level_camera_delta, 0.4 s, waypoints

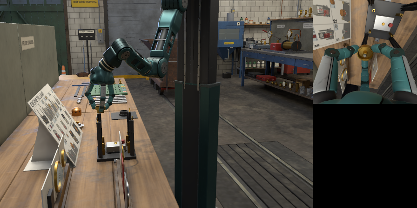R -225 295 1198, -11 99 -5, 97 10 -23, 33, tips 0 -24 152, 23 13 152, -21 12 152. Base. Camera 517, 0 23 97, 100 1 0

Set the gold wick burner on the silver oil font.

R548554555506457503485t500517492i482486490m519487490
